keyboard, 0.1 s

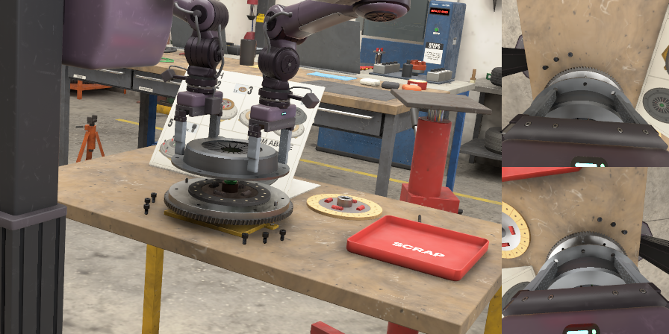R 68 355 1468, -1 100 -1, -54 -1 -84, 110. L -89 357 1568, 0 100 -1, 54 1 84, 110. Base. Camera 1296, 2 24 97, 100 -9 0

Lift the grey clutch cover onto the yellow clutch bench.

R> a14 r9 w10 L> a16 r9 w10 x1
